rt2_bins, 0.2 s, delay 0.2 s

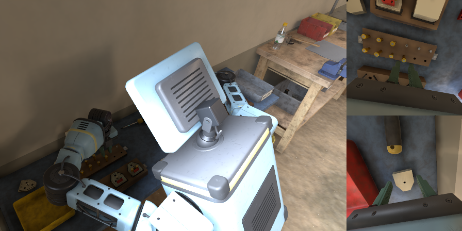R 571 -360 41, 0 0 -100, 98 -19 0, 64. L 535 92 86, -1 0 -100, -19 -98 0, 22. Base. Camera -72 498 973, 40 -61 -68, -79 -61 7

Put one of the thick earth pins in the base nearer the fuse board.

0 128 128 128 128 128 128 106 128 128 128 128 128 128 203 128 128 128
